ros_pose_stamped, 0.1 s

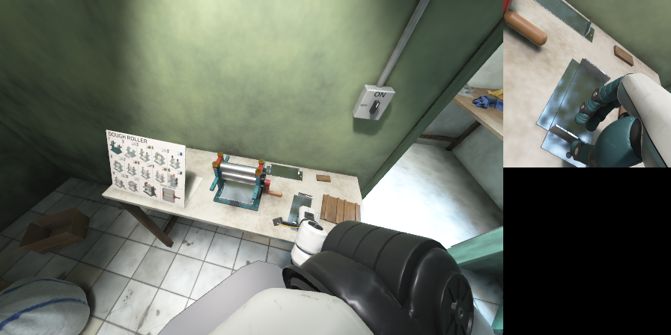R 200 -388 49, 7 -10 -99, 57 -81 12, 18, tips 15 30 125, 24 63 126, 6 63 125, -10 40 66, -21 39 60. Base. Head -34 47. Camera 54 -49 720, 57 -38 -73, -56 -83 0
pose: {position: {x: 0.2000, y: -0.3879, z: 0.0495}, orientation: {x: 0.951, y: 0.304, z: 0.020, w: 0.058}}
gripper: {position: 0.0183}
thumb: {thumb_x: 0.0152, thumb_y: 0.0300, thumb_z: 0.1248}
index: {index_x: 0.0239, index_y: 0.0631, index_z: 0.1259}
middle: {middle_x: 0.0061, middle_y: 0.0634, middle_z: 0.1255}
ring: {ring_x: -0.0097, ring_y: 0.0402, ring_z: 0.0658}
little: {little_x: -0.0214, little_y: 0.0391, little_z: 0.0600}
base: {forward: 0.0000, left: 0.0000, turn_left: 0.000}
head: {pan: -0.594, tilt: 0.820}

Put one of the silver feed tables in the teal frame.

pose: {position: {x: 0.2041, y: -0.3871, z: 0.0264}, orientation: {x: 0.951, y: 0.304, z: 0.021, w: 0.058}}
gripper: {position: 0.0175}
thumb: {thumb_x: 0.0150, thumb_y: 0.0302, thumb_z: 0.1247}
middle: {middle_x: 0.0061, middle_y: 0.0633, middle_z: 0.1258}
ring: {ring_x: -0.0098, ring_y: 0.0402, ring_z: 0.0656}
little: {little_x: -0.0210, little_y: 0.0384, little_z: 0.0595}
head: {pan: -0.592, tilt: 0.819}
